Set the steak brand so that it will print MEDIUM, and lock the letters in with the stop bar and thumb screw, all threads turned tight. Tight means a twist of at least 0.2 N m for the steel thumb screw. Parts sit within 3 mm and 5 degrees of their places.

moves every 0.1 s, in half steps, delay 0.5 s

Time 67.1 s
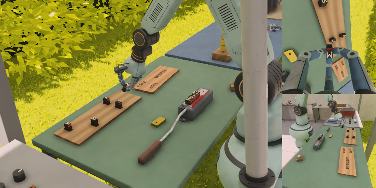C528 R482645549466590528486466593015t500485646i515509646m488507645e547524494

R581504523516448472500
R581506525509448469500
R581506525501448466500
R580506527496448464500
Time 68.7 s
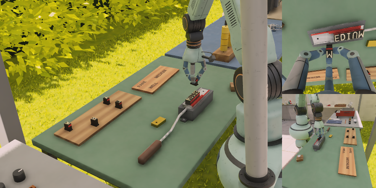C528 R552652570503600500404503471015t500485646i516509646m488507645e563526511

Rt501513493
R500500500
R502504501506504502500
R503506499509508504500
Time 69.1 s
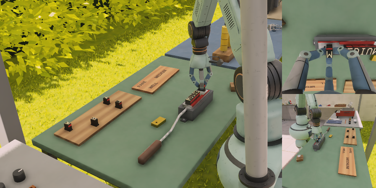C528 R559661572506600496409503458015t500485646i516509646m488507645e563531519

R503508499507506505500
R503508499
R500510500500500500500
R500508500
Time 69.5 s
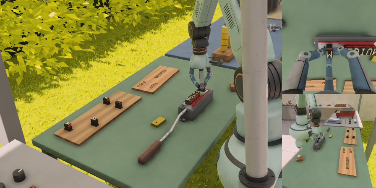C528 R559661572506600496409503458015t500485646i516509646m488507646e563531519

R500506500t501513493i486488491m509493494
hold
Rt501512494m508494495
hold
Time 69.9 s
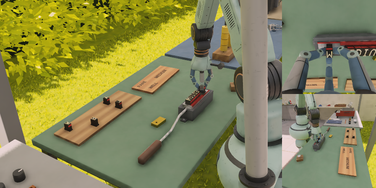C528 R559663571503600500408503462015t500485646i516509646m488507646e564531519

Rt501509495i490491494m506495496
R500502500t500503499i496497499m502498499
R500500500t500499500i501501500m499501500
Rt500497500i503502500m497502500
R500500500499496502500t500496500i504502500m496502500
R501500498494480508500t500490500i508505500m491505501
R503500497489462517500i506503500
R503502497485452520500i503502501m494504501
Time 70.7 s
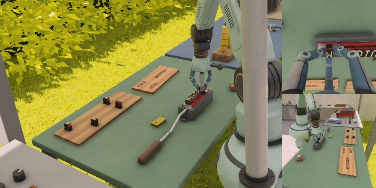C528 R559663571503600500408503461016t500484646i516509646m488507645e564531519

R503502497485450520500
R502502496485450520500m498501500
R502502496485454520500
R495500491491472511500
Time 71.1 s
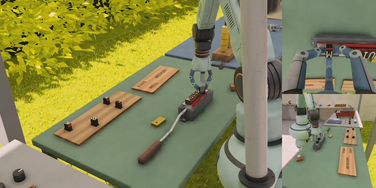C528 R559663571499600497412498452031t500476646i522512646m482511646e565532520

R489500485497490503500
R485500479
R484500476
R481500473t500501501
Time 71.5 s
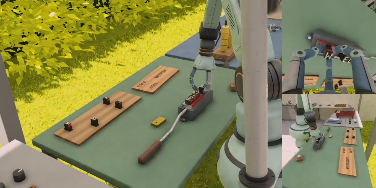C528 R559664570488598484437480425038t500473646i524513647m477513646e568534524

R478500469
R484500476
R491500485t500501500
R496500494
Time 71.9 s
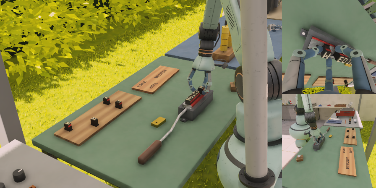C528 R557664566486597480444476421038t500472646i523513647m477513646e568535525

hold
Rt500501499
hold
R500496500t500496499i504503500m496502500
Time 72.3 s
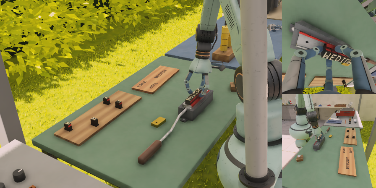C528 R553664561486597480444476421038t500473647i523513647m477513646e566533522

R500472500t500496499
R496448498504498502500t500496499m496502500
R484438487519490501500t500499500
R468444474535484499500
R453460463548480500500
R444476457553476503500
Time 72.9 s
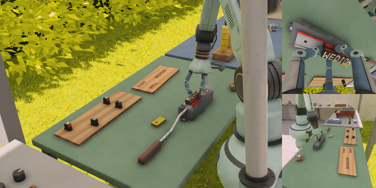C528 R553663561486597480444476421040t500471647i524514647m476514646e566533521

R439486453548472505500
R430494449540466504500
R425504447525460502500
R421512445512454498500
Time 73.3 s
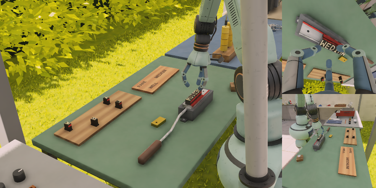C528 R549652558487599493449487415048t500468646i527516647m472516646e566523507

R417522444502452494500
R418530446497454492500
R429536457488460486500
R444540468479466478500
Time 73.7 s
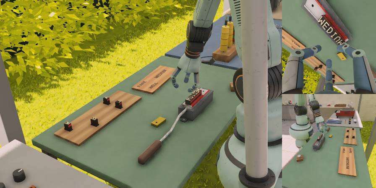C528 R536648549483595525468519407048t500468646i527516647m472516646e565516488

R459546479477472473500
R468554484479476472500
R479552489485480479500
R487548495491484485500
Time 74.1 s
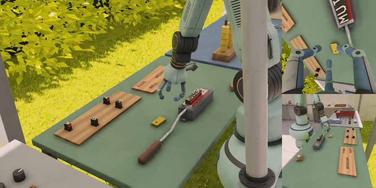C528 R519653537478595523502524403048t500468646i527516647m472516646e559518489

R494534498494490493500
R498516499
R502502501500500500500
hold
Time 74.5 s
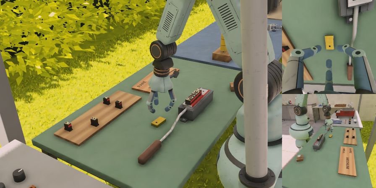C528 R509663531493600505526506404048t500468646i527516647m472516646e546526497

R500500500
R499508502500502500500
R500518506500504500500
R499526508
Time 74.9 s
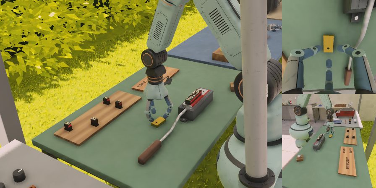C528 R508671530500600500534500406048t500468646i527516647m472516646e539531502

R498530504i499499499m501500500
R500528500t500511500i489493499m510494500
R500520500i490494500
R500512500t500505500i497498500m504498500
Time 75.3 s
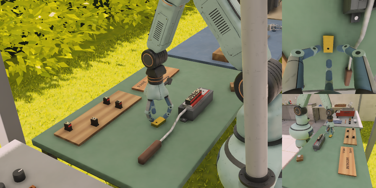C528 R508671530500600500534500406048t500468646i527516647m472516646e539532502

Rt500502498i495496497m505497497
Rt500508496i488491493m512493494
Rt500513494i482488490m517490491
Rm516492492
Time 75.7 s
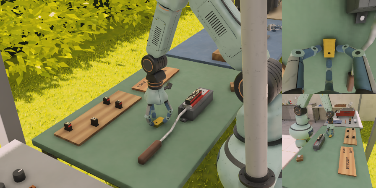C528 R508677531500600500533500405043t500471646i525515646m474515647e535536506

R500480500
R500452500500502500500
R505432504503516503500m512494495
R514428508506536507500
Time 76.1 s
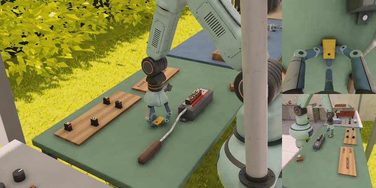C528 R508679531500600500533500405034t500475646i521513646m479512646e535537506

R522436514508552512500i485488492
R530446521510558517500
R537456526511560520500
R542464530510562522500
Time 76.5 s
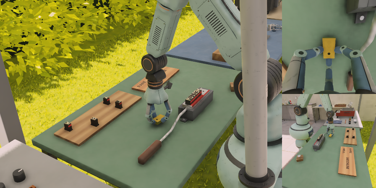C528 R508674531500600500532500405031t500475646i520513646m481510644e537534504

R542472530509562519500i485487491
R541476532506564518500
R541480532500564515500
R543484533495564511500
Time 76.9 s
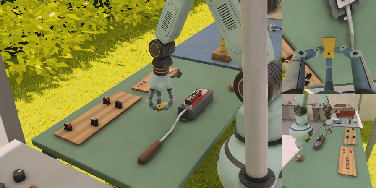C528 R512660534492599507498507400031t500475646i521513646m481510645e549524496

R543486533494562510500
R541488532494562510500
R541490532493566512500t500513494i485486491m510494495
R541494532493564512500
